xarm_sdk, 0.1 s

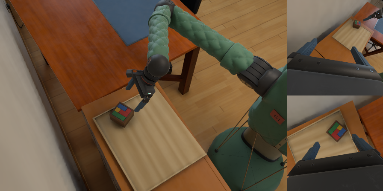R 594 -522 161, 49 -19 -85, -40 -92 -3, 106. L 747 5 311, 26 -78 -57, -95 -30 -2, 110. Camera 979 -54 1216, -35 -37 -86, -72 69 0
right.set_servo_cartesian([594.1, -521.8, 161.1, -178.1, -31.3, -24.7])
right.set_gripper_position(815)
left.set_servo_cartesian([746.9, 4.5, 311.0, -177.9, -54.9, -74.2])
left.set_gripper_position(850)

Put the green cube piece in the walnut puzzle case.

right.set_servo_cartesian([591.1, -519.3, 156.9, -179.9, -29.9, -27.9])
right.set_gripper_position(819)
left.set_servo_cartesian([747.0, 4.6, 311.0, -177.9, -55.0, -74.2])
